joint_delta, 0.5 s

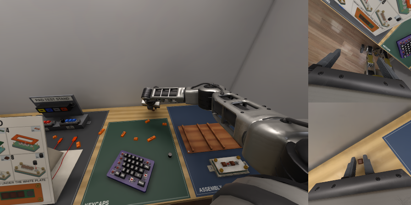R joints 75 35 -92 69 -133 71 88, 623 -313 849, 42 -38 -83, -67 -74 0, 22. L joints 0 115 17 129 -60 87 -138, 296 312 1081, 0 0 -100, 0 -100 0, 110. Torso joints 411. Base. Head -29 36. Camera 117 -42 1300, 71 -39 -58, -48 -88 0

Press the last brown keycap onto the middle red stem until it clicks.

R490494498489494488504500 B500500500 E500500
